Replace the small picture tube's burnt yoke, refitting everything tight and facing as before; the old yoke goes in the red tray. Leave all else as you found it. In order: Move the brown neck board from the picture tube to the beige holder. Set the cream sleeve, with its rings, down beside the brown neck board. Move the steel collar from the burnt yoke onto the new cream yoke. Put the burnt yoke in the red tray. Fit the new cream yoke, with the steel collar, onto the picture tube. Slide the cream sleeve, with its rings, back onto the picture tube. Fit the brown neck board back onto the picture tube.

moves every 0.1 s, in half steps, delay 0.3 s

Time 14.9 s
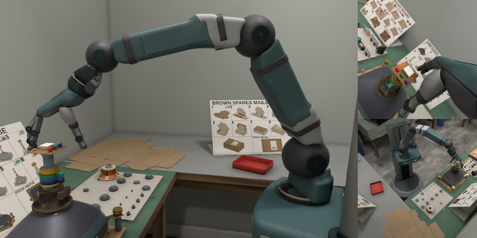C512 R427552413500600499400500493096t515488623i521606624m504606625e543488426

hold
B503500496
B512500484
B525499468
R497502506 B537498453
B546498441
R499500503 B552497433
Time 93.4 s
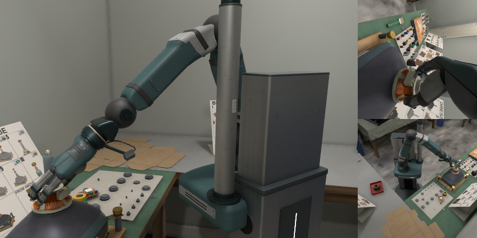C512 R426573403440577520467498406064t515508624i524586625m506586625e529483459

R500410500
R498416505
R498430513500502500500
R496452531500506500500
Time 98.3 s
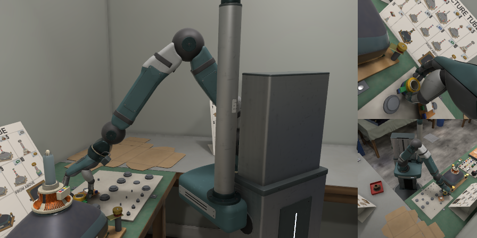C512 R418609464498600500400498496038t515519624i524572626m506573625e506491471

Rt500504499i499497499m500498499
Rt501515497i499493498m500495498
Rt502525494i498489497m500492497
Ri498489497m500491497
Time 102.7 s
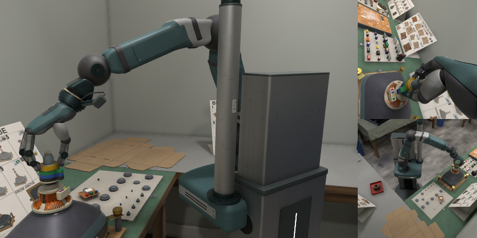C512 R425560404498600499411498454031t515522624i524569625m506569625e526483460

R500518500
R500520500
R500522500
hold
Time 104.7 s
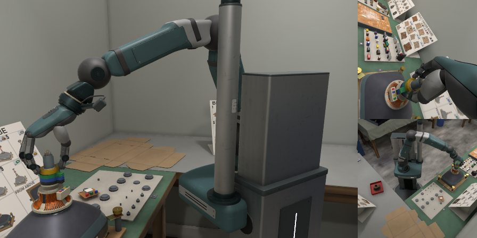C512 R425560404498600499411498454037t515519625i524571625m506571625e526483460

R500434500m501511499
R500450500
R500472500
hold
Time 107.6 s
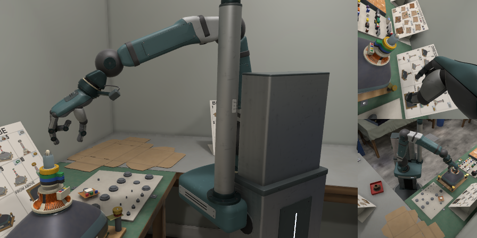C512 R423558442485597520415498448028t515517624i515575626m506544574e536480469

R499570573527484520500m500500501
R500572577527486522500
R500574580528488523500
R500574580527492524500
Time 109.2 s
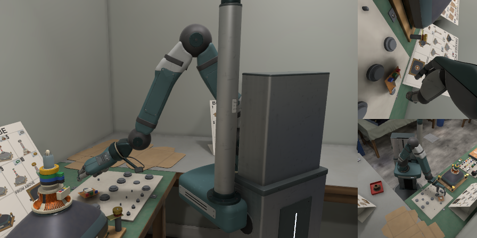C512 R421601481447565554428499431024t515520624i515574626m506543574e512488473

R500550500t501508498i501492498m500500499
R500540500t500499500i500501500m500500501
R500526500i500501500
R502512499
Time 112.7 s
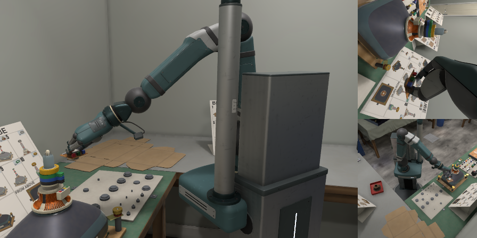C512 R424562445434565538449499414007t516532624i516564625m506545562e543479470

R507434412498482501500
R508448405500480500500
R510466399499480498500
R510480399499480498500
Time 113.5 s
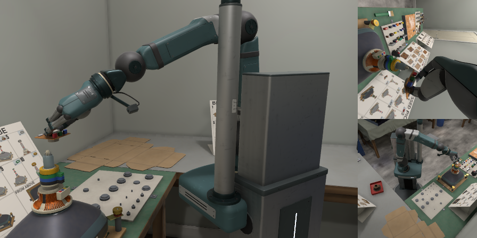C512 R426542410427565520473499404007t516532624i516564625m506545562e543479468

hold
R503500496
hold
R502504499
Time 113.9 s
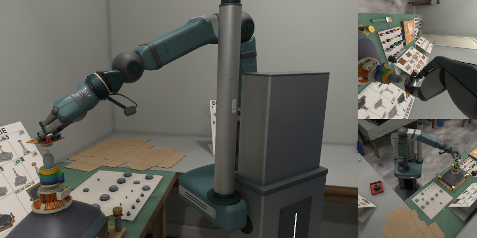C512 R426542404426565517476499403007t516532624i516564625m506545562e542479467

R502512499
R501516497
R499516498
R500516500500500500500
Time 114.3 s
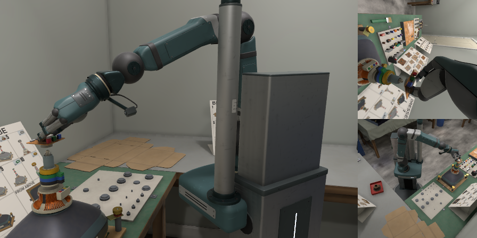C512 R426543403426565517476498403007t516532624i516564625m506545562e541479467

R500514500
R500516500
R499518498
R500518500
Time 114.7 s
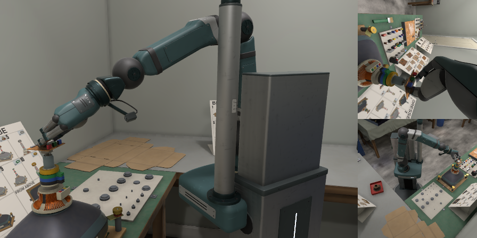C512 R426547403426565517476498403008t515531624i516564625m506545562e540480466

R499520498
R499522498
R499524498
hold
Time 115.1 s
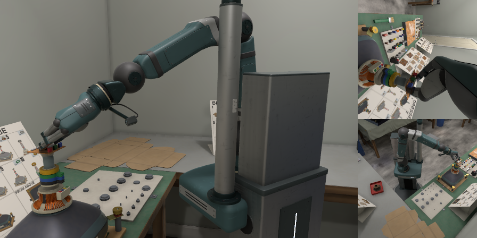C512 R426548403425564517476498403008t514531623i515563625m506545562e540480466

hold
R497510499
R497500499
R499492498
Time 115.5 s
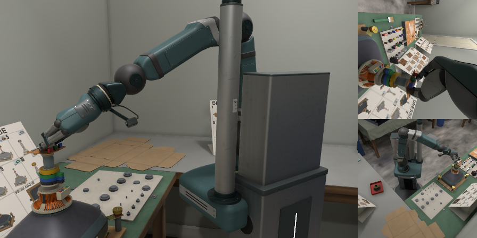C512 R427548403425564516476497403008t513531623i515563625m506545562e540480466

R499488498
R499488498t503533485
hold
hold
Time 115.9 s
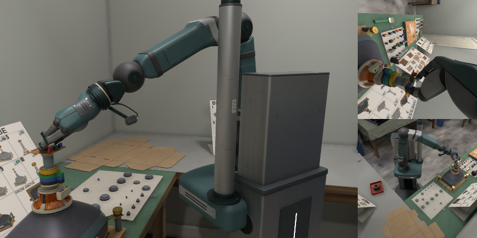C512 R426548403426565517476498403008t516531624i516563625m506545562e540480466

R500494500t500518494i502483494
R500498500t501500500i500499500
Rt500498500i500502500
R500496500t500497500i500504500
R500480500t499490500i500511500m500499503
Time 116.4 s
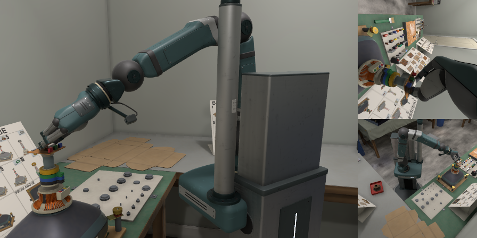C512 R426548403426565517476499403010t516529624i516563625m506545562e540480466

R501462502t499476499i500524500m500499507
R503446514500502500500t499472499i500526500m500498507
R505440531500504500500t500481500m500500506
R511452553500508500500t500492500m500500505
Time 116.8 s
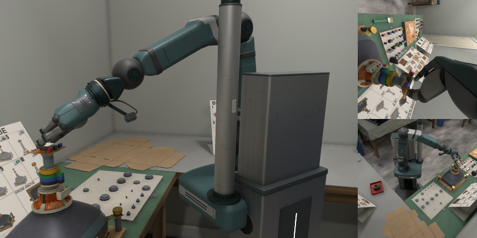C512 R426544403426565517476498403027t516518624i516576625m506544566e541479467

R512470573500512500500m500501504
R514482585500514500500
R512484586500516500500
R511486571502514499500
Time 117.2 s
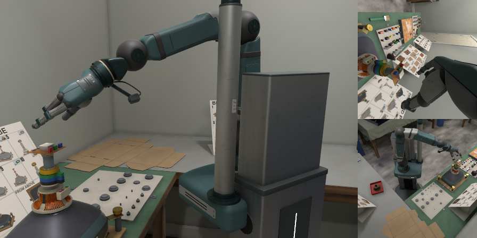C512 R428534413427565521471498404054t516499624i516594625m506543573e549479471

R506490554502510499500
R502496533
hold
hold
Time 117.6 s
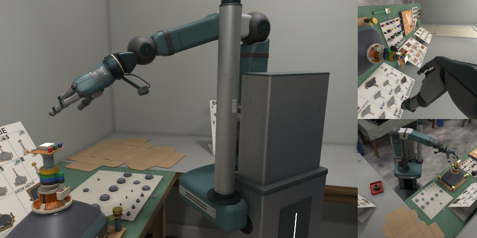C512 R431531427429565527463498407055t516499624i516594625m506544574e556479475

hold
hold
hold
hold
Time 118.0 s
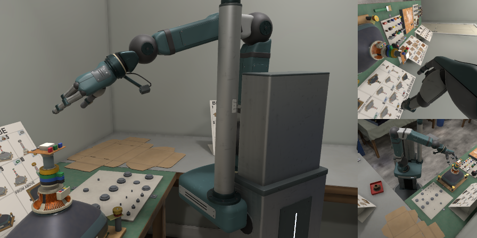C512 R431531429429565528462499408055t516499624i516594625m506544574e557479475

hold
hold
hold
hold
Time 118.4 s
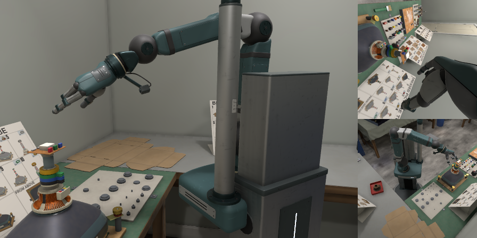C512 R431531429429565528462499408055t516499624i516594625m506544574e557479475

hold
hold
hold
hold
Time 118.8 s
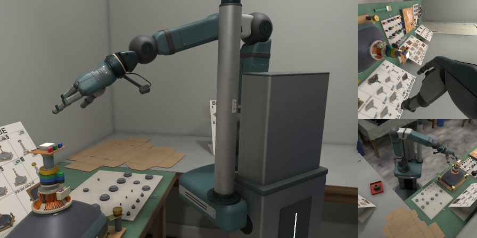C512 R431531429429565528462499408055t516499624i516594625m506544574e557479475

done
